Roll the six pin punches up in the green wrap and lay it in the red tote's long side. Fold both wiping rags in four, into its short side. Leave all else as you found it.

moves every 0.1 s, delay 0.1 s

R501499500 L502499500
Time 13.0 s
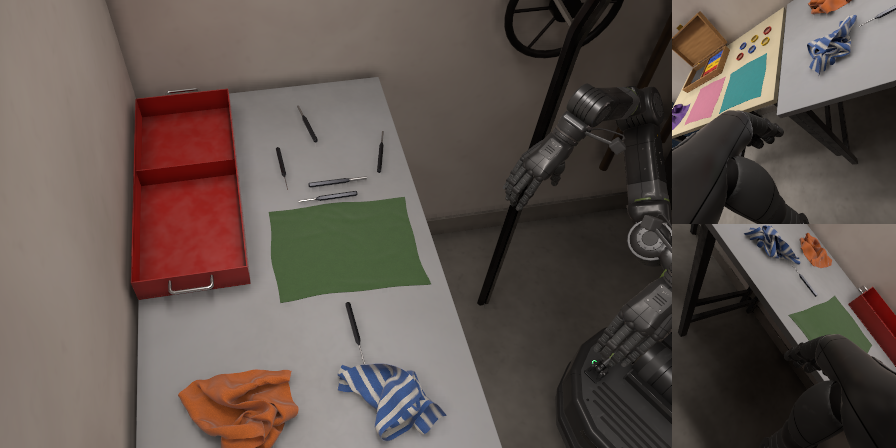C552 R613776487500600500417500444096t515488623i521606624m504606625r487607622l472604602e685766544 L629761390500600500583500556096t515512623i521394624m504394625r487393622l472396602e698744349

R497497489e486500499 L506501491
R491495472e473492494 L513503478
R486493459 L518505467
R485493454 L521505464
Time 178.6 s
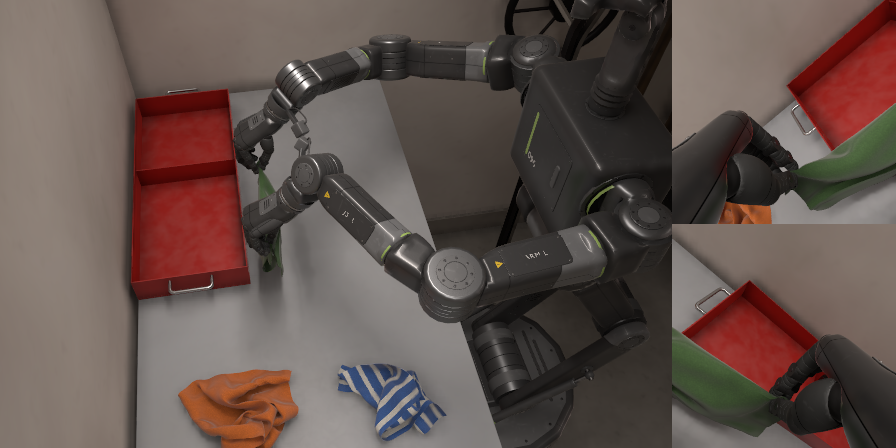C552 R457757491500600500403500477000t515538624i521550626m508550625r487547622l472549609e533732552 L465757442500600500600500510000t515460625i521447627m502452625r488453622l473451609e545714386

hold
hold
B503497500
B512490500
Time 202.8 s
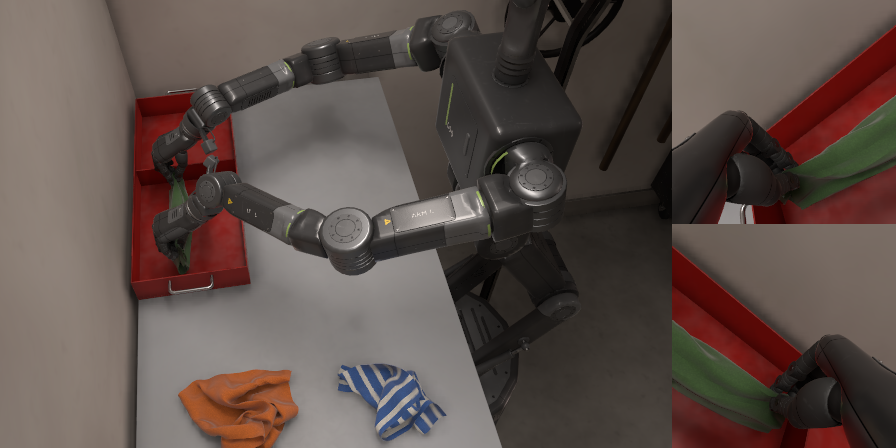C552 R404787510493600498403492476000t516541625i522553626m502549625r487547621l473549609e495743563 L412787461491600499599509510000t516461625i522448626m504451626r487453622l472451609e507730419

hold
hold
hold
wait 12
R502493500 L502493499
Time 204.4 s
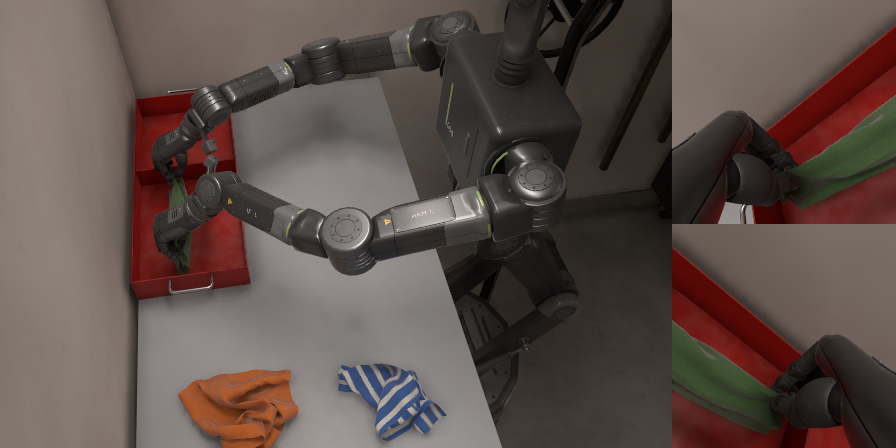C552 R404787510492600498403492476000t516541625i522553626m502549625r487547621l473549609e495743564 L412787461491600499599509510000t516461625i522448626m504451626r487453622l472451609e507730419

R502488500 L502488499
R502484500 L502484499
R503485500 L503485499
R504485500 L505485499
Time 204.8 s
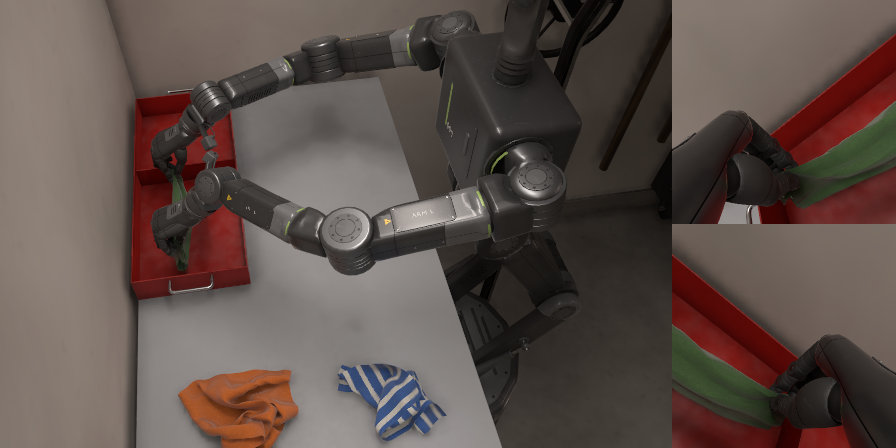C552 R404783510492600498403492476000t516541625i522553626m502549625r487547621l473549609e495742565 L412783461491600499599509510000t516461625i522448626m504451626r487453622l472451609e507728418

R506485500 L507485499
R509486500500500499500 L509486500
R512487501 L512488500500500499500e500492492
R513490502500500499500 L514490501500500498500
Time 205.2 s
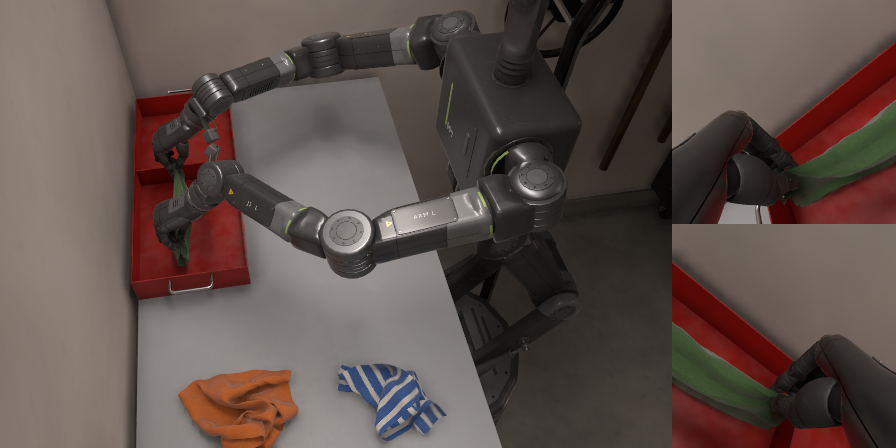C552 R407778511493600498403492476000t516541625i522553626m502549625r487547621l473549609e495741567 L415778461492600499599509510000t516461625i522448626m504451626r487453622l472451609e507726414

R515492502500500499500 L515491501
R515493502 L515493501501500499500
R515492502501500499500 L515493501501500499500
R515492502501500498500 L516493501500500498500
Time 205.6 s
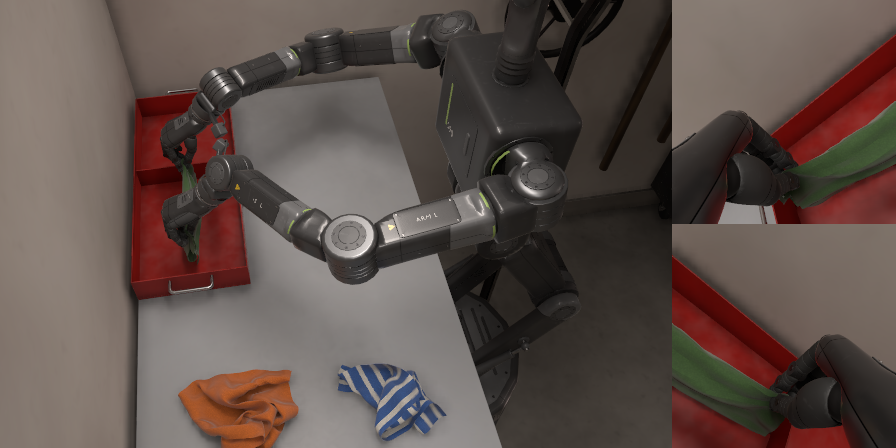C552 R412776512494600498403493476000t516541625i522553626m502549625r487547621l473549609e497741571 L421776462493600500599507510000t516461625i522448626m504451626r487453622l472451609e508724410

R515493502 L515493501
R510495501 L510495501
R505497500 L505497500
L502498499
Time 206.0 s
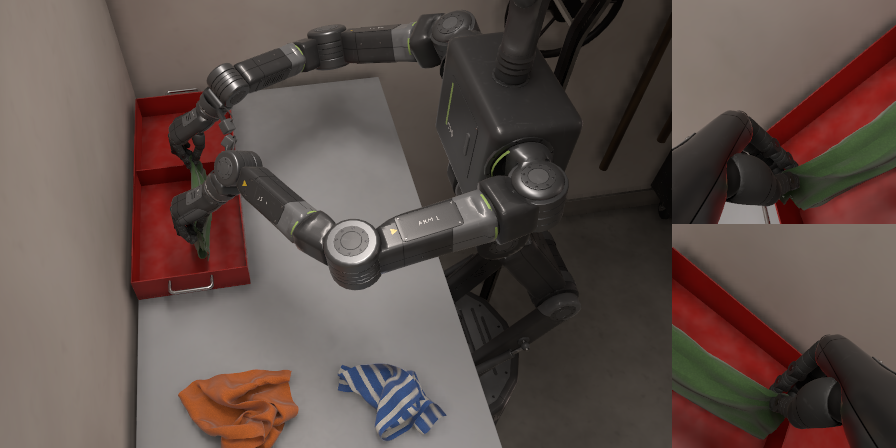C552 R416774512495600499403495476000t516541625i522553626m502549625r487547621l473549609e498741573 L424774463494600499599506510000t516461625i522448626m504451626r487453622l472451609e508724408

hold
hold
hold
hold
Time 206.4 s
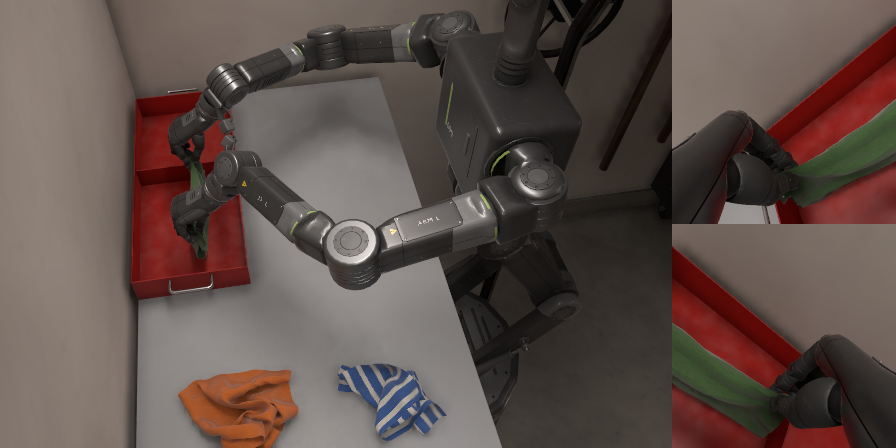C552 R416775512495600499403495476000t516541625i522553626m502549625r487547621l473549609e498741573 L424775462495600499599505510000t516461625i522448626m504451626r487453622l472451609e508724408

hold
hold
hold
hold
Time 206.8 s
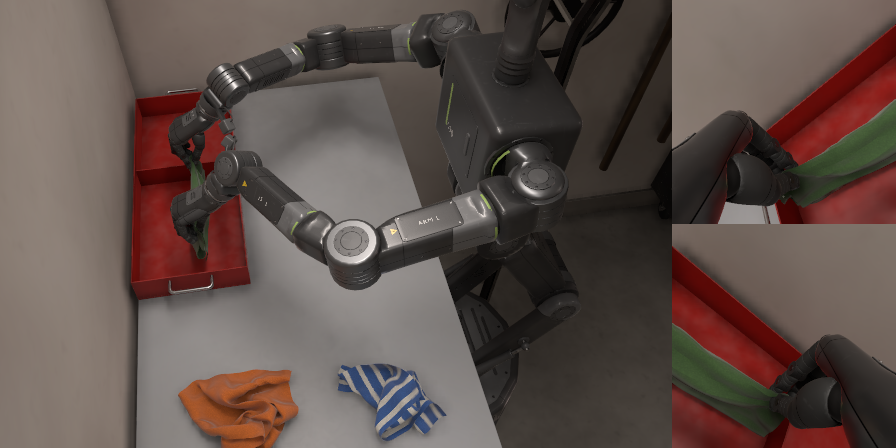C552 R416774512495600499403495476000t516541625i522553626m502549625r487547621l473549609e498741573 L424775462495600499599505510000t516461625i522448626m504451626r487453622l472451609e508724408

hold
hold
hold
hold
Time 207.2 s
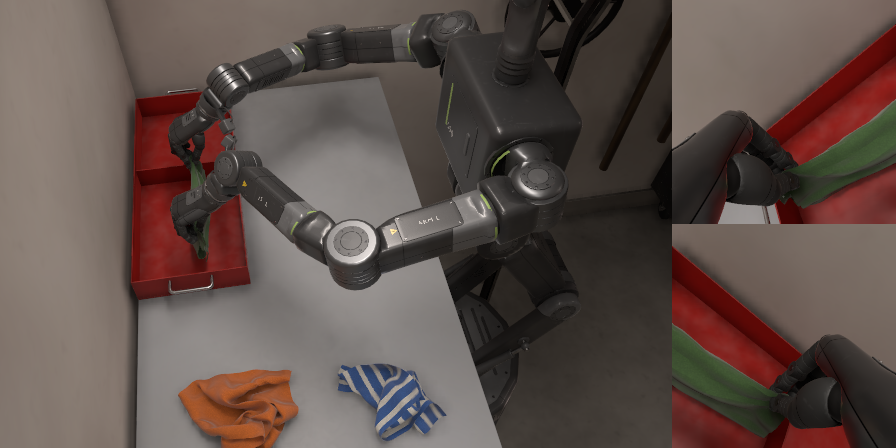C552 R416774512495600499403495476000t516541625i522553626m502549625r487547621l473549609e498741573 L424775462495600499599505510000t516461625i522448626m504451626r487453622l472451609e508724408

hold
hold
hold
hold
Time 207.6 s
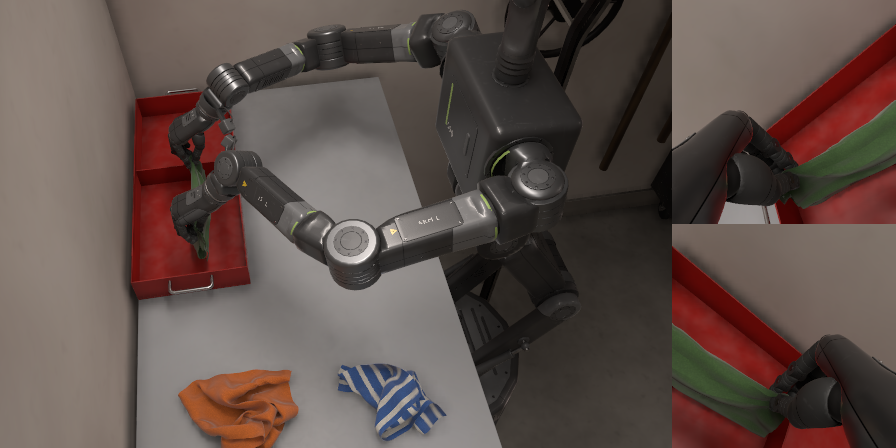C552 R416774512495600499403495476000t516541625i522553626m502549625r487547621l473549609e498741573 L424775462495600499599505510000t516461625i522448626m504451626r487453622l472451609e508724408

hold
R503503500 L503503499
R504508500 L504508500
R503511500 L503512499
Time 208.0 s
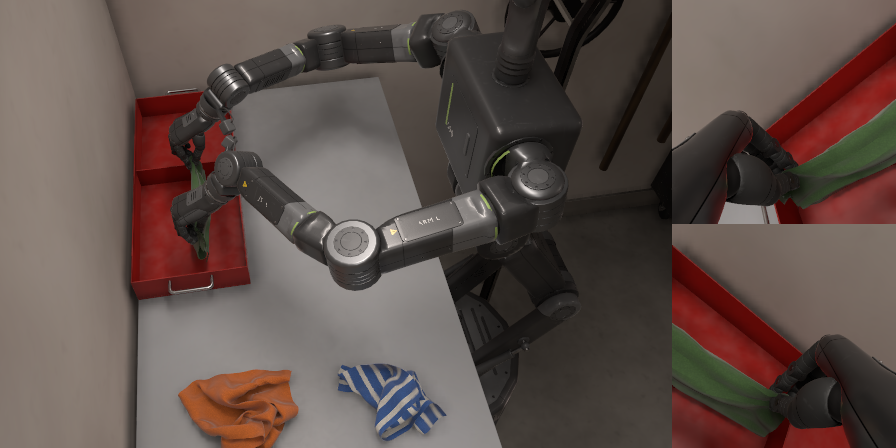C552 R416777512495600499403495476000t516541625i522553626m502549625r487547621l473549609e499742573 L425777463495600499599505510000t516461625i522448626m504451626r487453622l472451609e508725408

R501510499 L501510499
R499510499 L499509499
R498508499500500501500 L498508499501500501500
R497506499 L497507498
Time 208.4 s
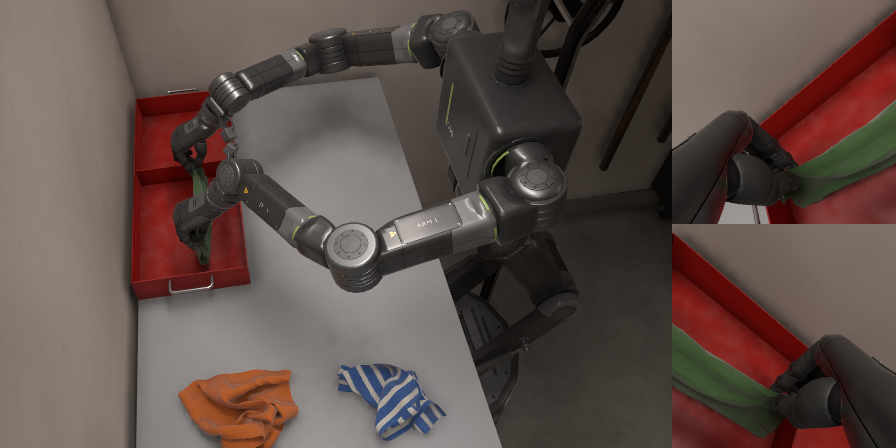C552 R416781512495600499403495476000t516541625i522553626m502549625r487547621l473549609e499744573 L424781463494600500599506509000t516461625i522448626m504451626r487453622l472451609e508728409

R497506498 L497506497500500501500
R497507498499500501500 L497506498
R496507498499500502500 L496507498500500502500
R494506499 L495507498
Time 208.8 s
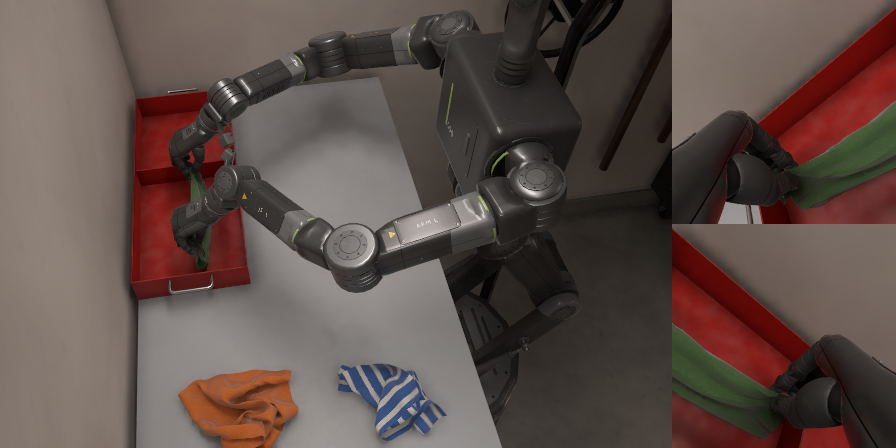C552 R414785512494600498403493476000t516541625i522553626m502549625r487547621l473549609e499745571 L422785462493600500599507510000t516461625i522448626m504451626r487453622l472451609e508730410

R493506498500500502500e497500494 L493506498500500502500
R492507498500500502500e497500494 L492506498500500502500
R492507498500500502500 L492507498500500503500
R492506497499500502500 L492507498e498501509
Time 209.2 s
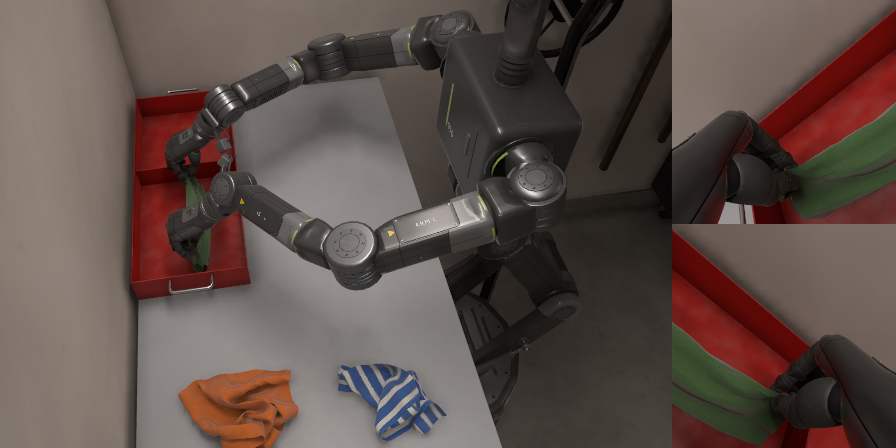C552 R410788511491600498403491476000t516541625i522553626m502549625r487547621l473549609e498745569 L418788462490600500599510510000t516461625i522448626m504451626r487453622l472451609e508732413

R492506497499500503500 L492506498499500502500
R492507498 L492506497499500503500
R493507498500500502500 L493507498
R493507497500500502500 L493508498500500502500
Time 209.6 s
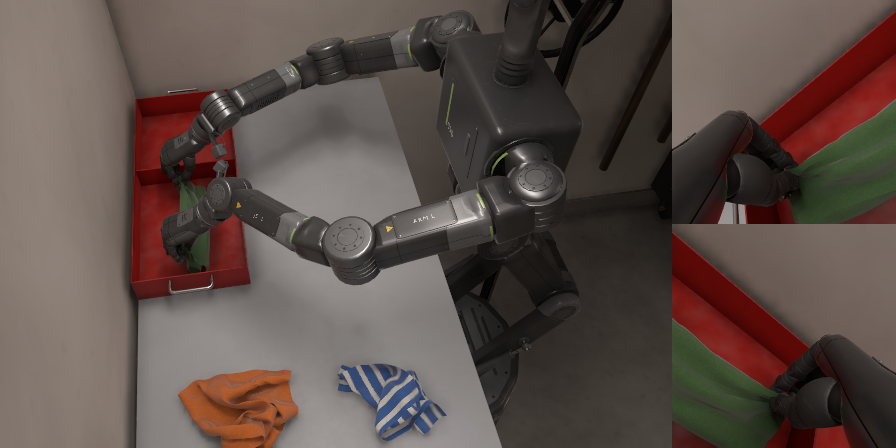C552 R406791511489599497404488476000t516541625i522553626m502549625r487547621l473549609e498747566 L414791461487599499599513509000t516461625i522448626m504451626r487453622l472451609e508732416

R494508498500500503500 L494508498500500502500
R495508498 L495508498500500502500
R496508498499500502500 L495508498500500502500
R496508498 L496509498
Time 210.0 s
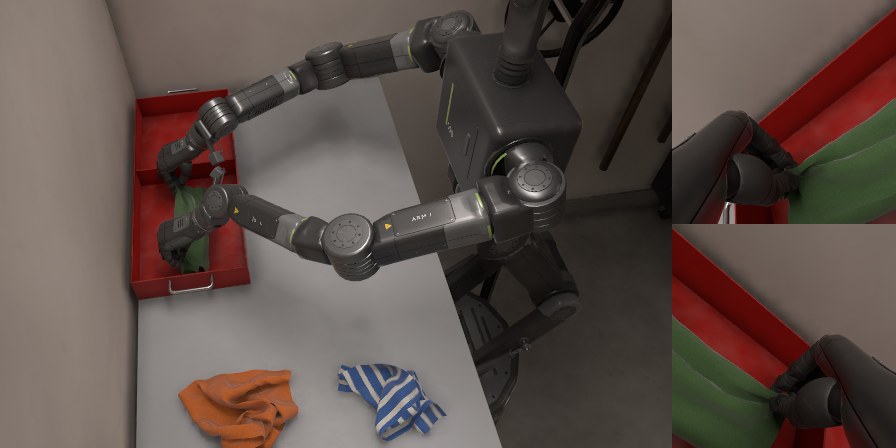C552 R403795510486599497404486476000t516541625i522553626m502549625r487547621l473549609e497748564 L411795461485599499598515509000t516461625i522448626m504451626r487453622l472451609e508735420

R496509499 L497509499500500502500
R496509499500500501500 L497509499
R496509499500500502500 L496509498
R497509498 L496509498500500501500
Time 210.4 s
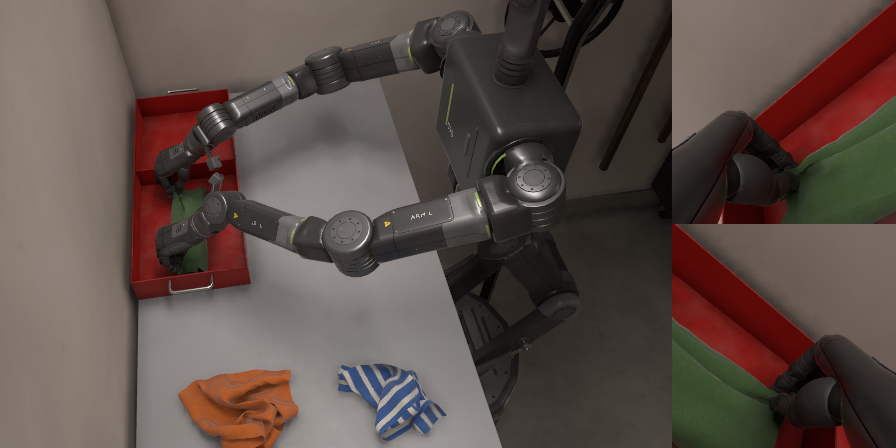C552 R401800510485599496404484476000t516541625i522553626m502549625r487547621l473549609e497749561 L409799460484599499598516509000t516461625i522448626m504451626r487453622l472451609e508737424

R497508498 L497508499500500502500
L499505498
R500501499 L501501499
hold
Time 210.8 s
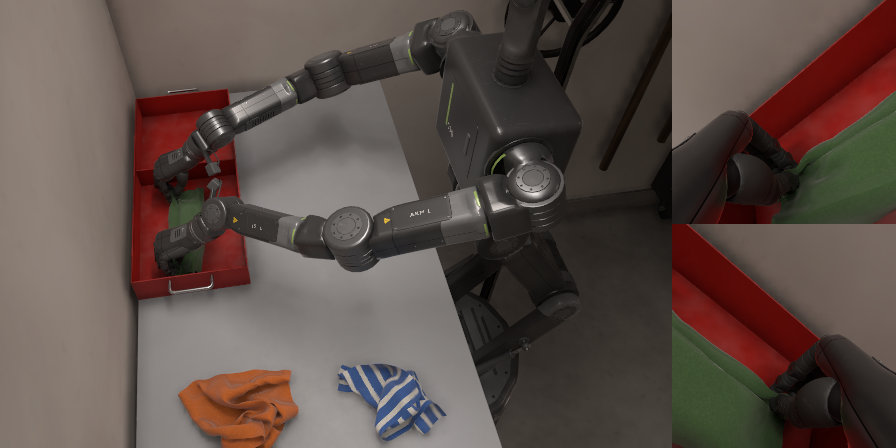C552 R400802509484599496404484476000t516541625i522553626m502549625r487547621l473549609e497750559 L408802460482598499598518509000t516461625i522448626m504451626r487453622l472451609e509738427

hold
hold
hold
hold
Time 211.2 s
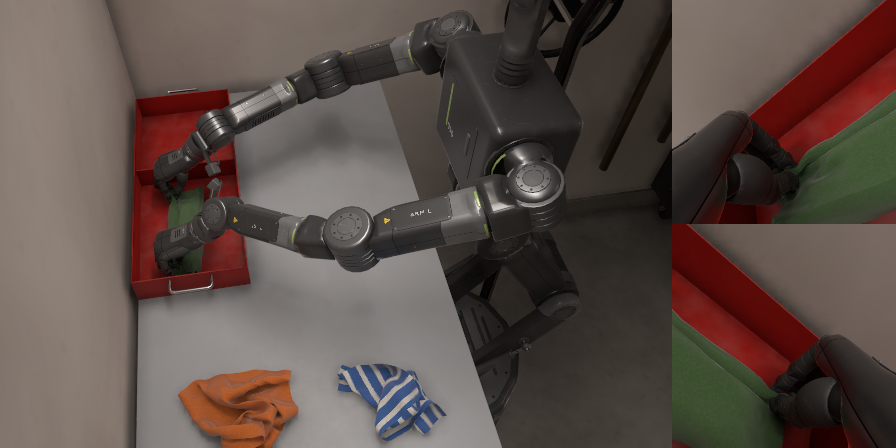C552 R400802509484599496404483476000t516541625i522553626m502549625r487547621l473549609e497750559 L408802460482598499598518509000t516461625i522448626m504451626r487453622l472451609e509738427

hold
hold
hold
hold
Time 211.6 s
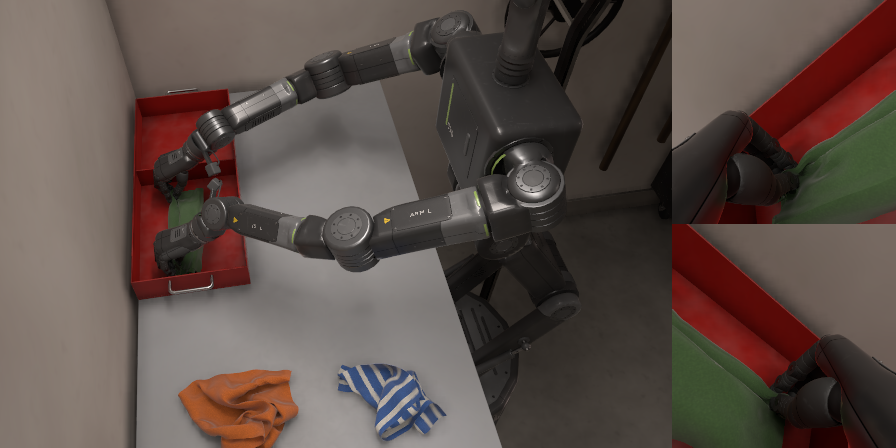C552 R400802509484599496404483476000t516541625i522553626m502549625r487547621l473549609e497750559 L408802460482598499598518509000t516461625i522448626m504451626r487453622l472451609e509738427

hold
hold
R501497500 L501498499
Rt504535481i497478490m502494496r500503501l499503500 Lt504463480i497521490m501509494r500496500l499497500
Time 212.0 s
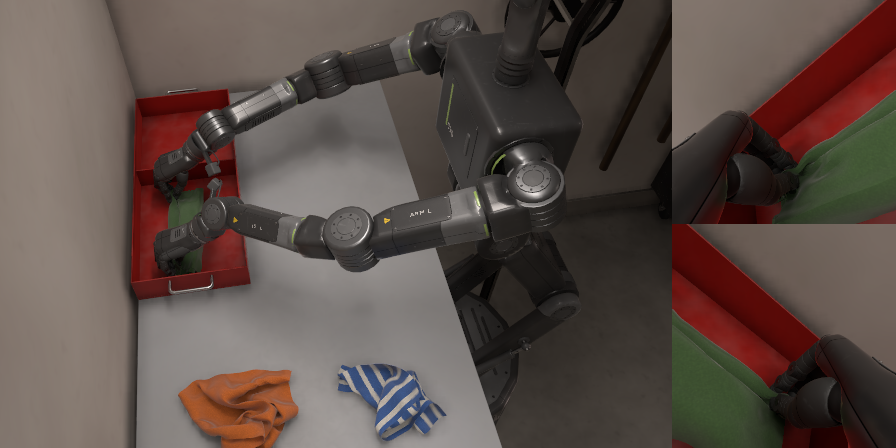C552 R400802510484599496404484476000t516541625i522553626m502549625r487547621l473549609e497750560 L408802460482598499598518509000t516461625i522448626m504451626r487453622l472451609e509738427

R501497499t501512493i499498498m502507499r500508500l498510501 L501497499t501486493i499503497m500494498r500489501l498488501
R501497499t499487499i499513499m501518501r499519502l498520501 L502497499t499511499i499486499m500485500r500480500l499481501
Rt499481500i499517500m501515500r499522501l500521500 L502497499t499518500i499483500m499482500r500480500l500480500
R502497499t500477501i499519499m501518501r501514500l501513499 L502497499t500521500i499481499m500483499r501487499l501488499
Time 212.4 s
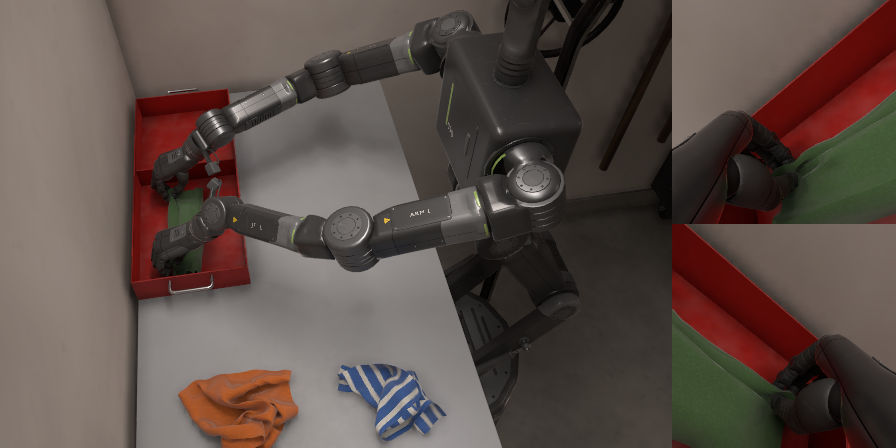C552 R400802510484599496404483476015t515533624i521563626m504563625r486564623l471567611e497750560 L408802460482598499598518509015t515467624i521437625m504437626r487435622l471434610e508738426

R502497499t500488500i500509499m500509500r501507499l502507499 Lt500511500i500490499m500491499r500493500l501493499
R502497500t500497500i500502499m500505500 L502497500t500503500i500498500r500497500
R502495500i500498500 L502495500500500499500t500499500
R502492499m500499500 L502492499
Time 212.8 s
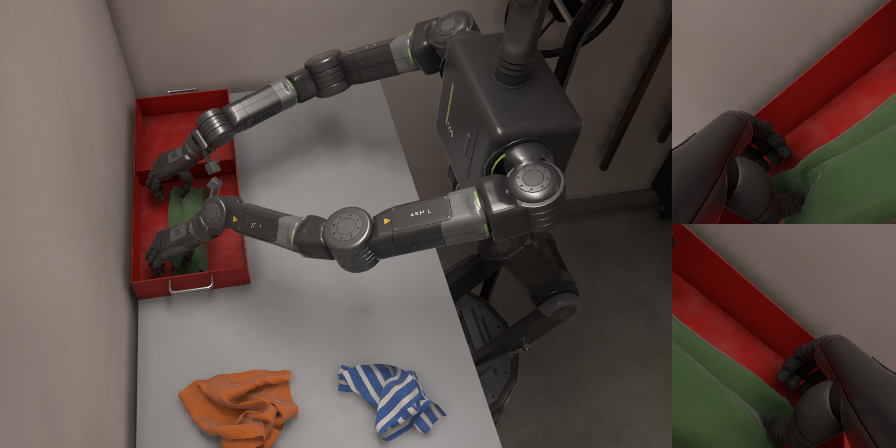C552 R400801510484599496404483476035t515522624i521572625m504572625r487571622l473573610e497750560 L408801460483598499598517509035t515478624i521428626m504428625r487429622l472427609e508738426

R503487499500500499500 L503488499500500499500t500499500
R504484500500500498500 L504484498500500498500
R505482500501500498500 L506482499501500497500
R508483500501500497500 L508483499501500497500
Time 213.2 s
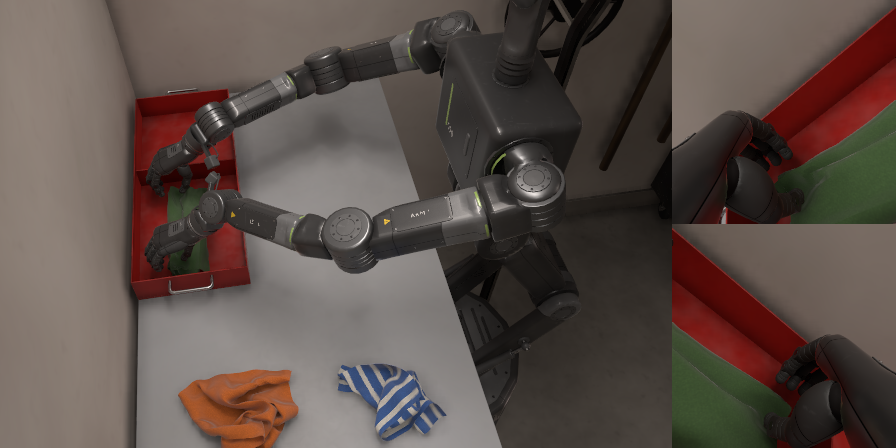C552 R401796510486599496404485476033t515522624i521571625m504571625r487571622l473573610e497748562 L409795460485599499598515509034t515477624i521429626m504428625r487428622l472427609e508735423

R514487502501500496500 L512488500501500496500
R519492503501500495500 L516492501500500495500e500493489
R522495504502500494500e502496512 L519495502500500494500e501494489
R521496504502500494500e502495511 L519496502501500495500e501496489
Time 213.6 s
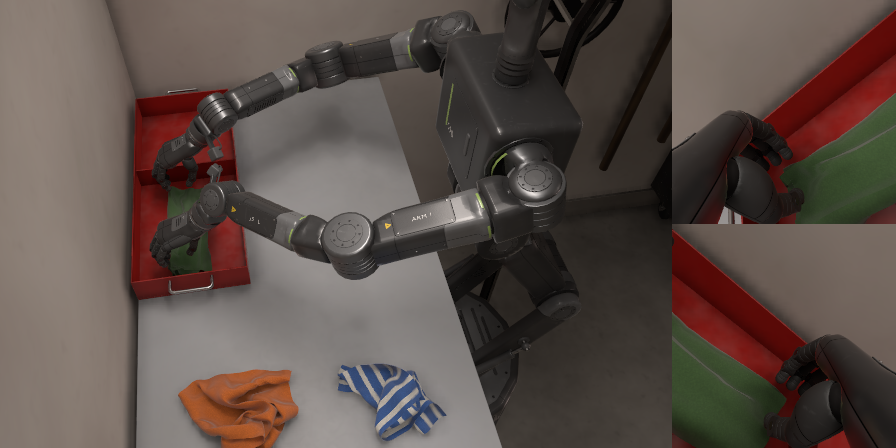C552 R408792511492600498403492476033t515522624i521571625m504571625r487571622l473573610e498747566 L415792461492600499599508509034t515477624i521429626m504428625r487428622l472427609e508732418

R514497502 L513497501501500496500
L506498499
L502499499
hold
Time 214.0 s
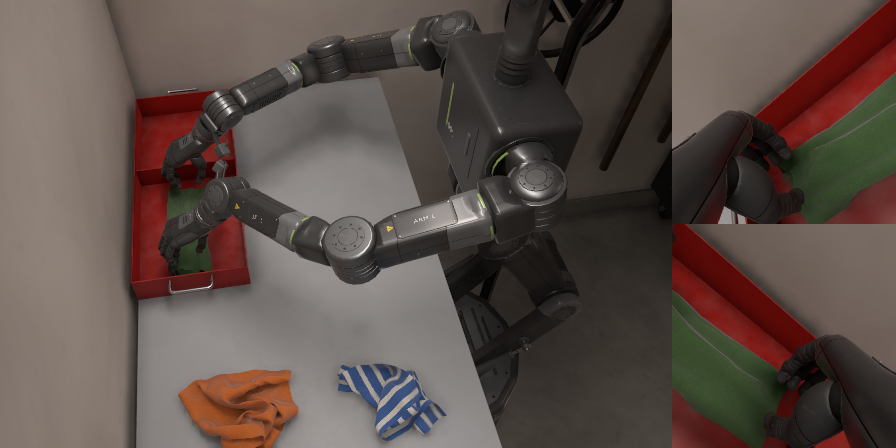C552 R411792512495600499403495476033t515522624i521571625m504571625r487571622l473573610e498746568 L418792461495600500599505509034t515477624i521429626m504428625r487428622l472427609e508732416

hold
hold
R503507499 L503508500
R503516499 L504516500
R503521500 L505521500
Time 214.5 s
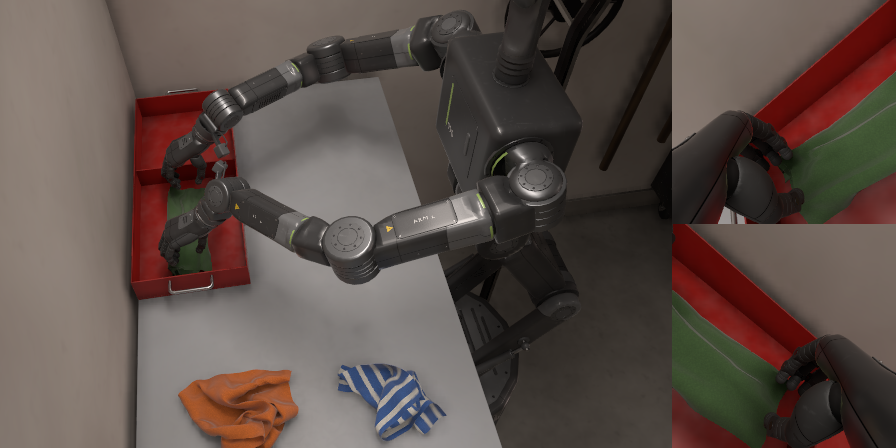C552 R411794512495600499403495476033t515522624i521571625m504571625r487571622l473573610e499747568 L418794461495600500599505509034t515477624i521429626m504428625r487428622l472427609e508734416

R502516500 L503516499
R503514499 L503514500
R502511499 L502511499
R501510500 L502511499
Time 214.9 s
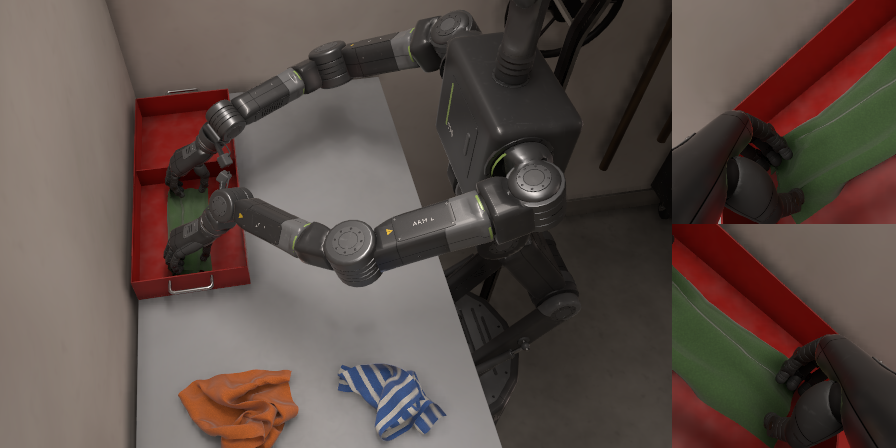C552 R412801512495600499403495476033t515522624i521571625m504571625r487571622l473573610e500750567 L419801461495600500599505509034t515477624i521429626m504428625r487428622l472427609e509737418

R501510500 L501510500
L501505500
hold
hold
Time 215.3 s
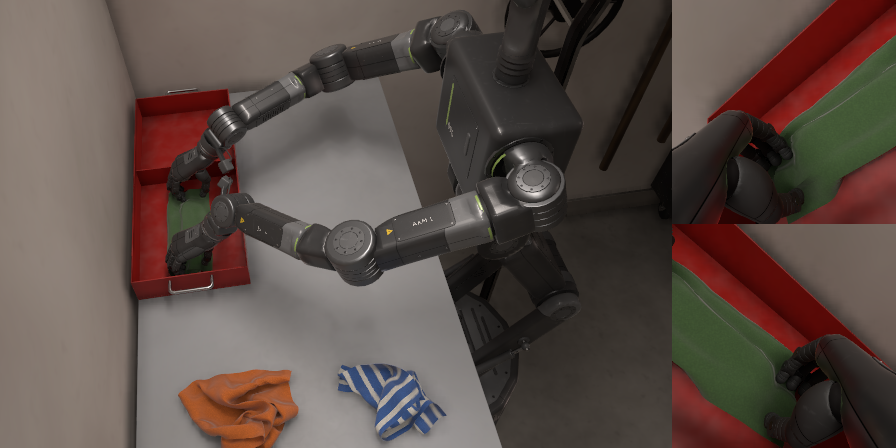C552 R412804512495600499403495476033t515523624i521571625m504571625r487571622l473573610e500751566 L419804461495600500599505509033t515477624i521429626m504428625r487428622l472427609e509739419

R501501499 L501500499i500500499
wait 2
Li500499500
Rt501500501
Rt501499501i500499500r500498500 Lt500497499r500504500l501504500
Rt500504500i500495500m500496500r500494500l500496500 Lt501484497i500507499m500503500r500505500
Rt500506500 Lt503471491i500514497m500507498
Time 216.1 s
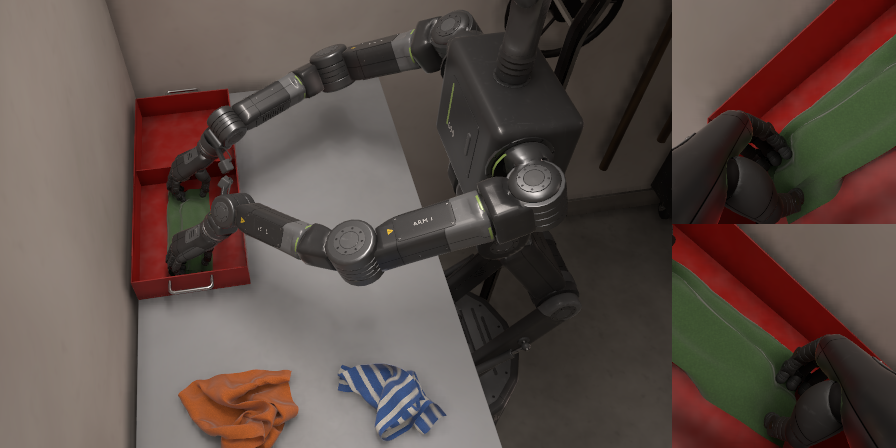C552 R412804512495600499403495476033t515523625i521570625m504571625r487570622l473573610e500751566 L419804461495600500599505509032t515476624i521429625m504428625r487430622l472429609e509739419

Ri500495500m500496500r500494500l500496500 Lt504463484i499520494m500511497l500502500
Rt500505500i500494500m500496500r500494500l500495500 Lt504471486i499518494m500511497r500504500l500504500
Rt500505500i500494500m500496500r500494500l500495500 Lt502482491i499515495m500508498r500505500l500505500
Ri500494500m500496501r500494499l500495500 Lt503483492i500517495m500506499r500505500l500505500
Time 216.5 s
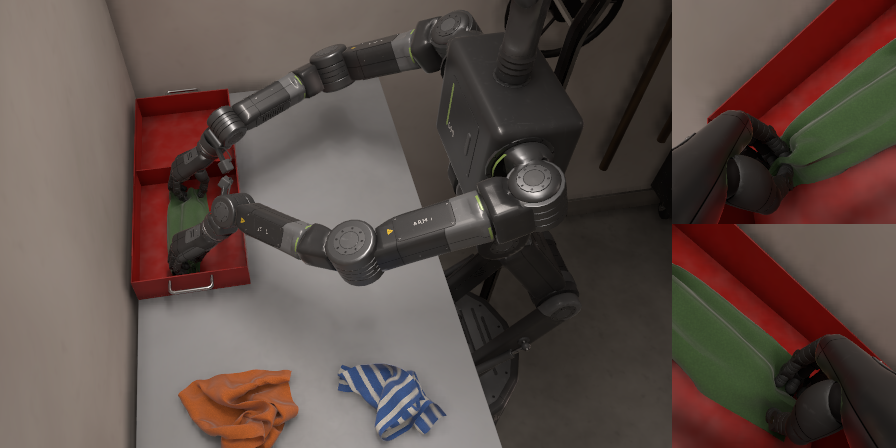C552 R412804512495600499403495476021t515529624i521564626m504565625r487562622l473567610e500751566 L419804461495600500599505509000t516451617i520438623m504439622r487435622l473433609e509739419

Rt500504500i500494500m500496501r500494499l500494500 Lt503482491i500519494m500507499r500504500l500505500
Rt500505500i500493499m500495500r500494500l500494500 Lt503481489i499520493m500508498r500504500l500504500
Rt500505500i500493500m500494500r500495500l500494500 Lt503480488i498521492r500504500l500504500
Rt500505500i500493500m500495500r500495500l500494500 Lt503479488i498522492m501508498r500504500l500503500
